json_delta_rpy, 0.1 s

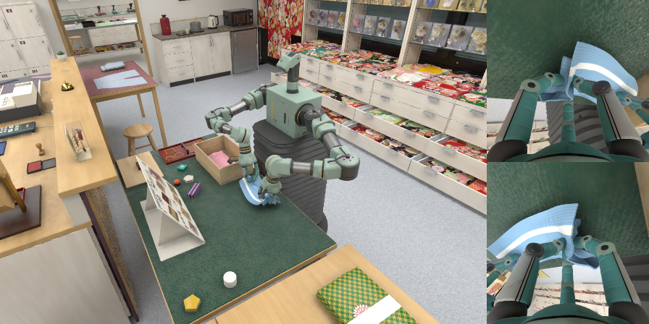R 384 147 52, 2 30 -95, -89 -43 -15, 6, tips 0 -8 146, 12 9 146, -10 5 147. L 393 316 52, -1 -29 -96, 84 -52 15, 7, tips 0 9 147, 12 -7 146, -11 -5 146. Base. Camera 998 1226 972, -39 -74 -55, -87 49 -4

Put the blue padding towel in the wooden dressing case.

{"right": {"position": {"x": -0.1, "y": -11.5, "z": 20.7}, "rotation": {"roll": -1.2, "pitch": -0.3, "yaw": 0.5}, "grip": 0.00, "thumb": {"thumb_x": 0.0, "thumb_y": -1.0, "thumb_z": 1.0}, "index": {"index_x": 1.1, "index_y": 0.0, "index_z": 1.0}, "middle": {"middle_x": -1.0, "middle_y": 1.0, "middle_z": 1.0}}, "left": {"position": {"x": -0.5, "y": -11.8, "z": 21.3}, "rotation": {"roll": 0.8, "pitch": -0.1, "yaw": 0.6}, "grip": 0.00, "thumb": {"thumb_x": 0.0, "thumb_y": 1.0, "thumb_z": 0.0}, "index": {"index_x": 1.1, "index_y": -1.1, "index_z": 1.1}, "middle": {"middle_x": -1.0, "middle_y": -1.1, "middle_z": 1.0}}}
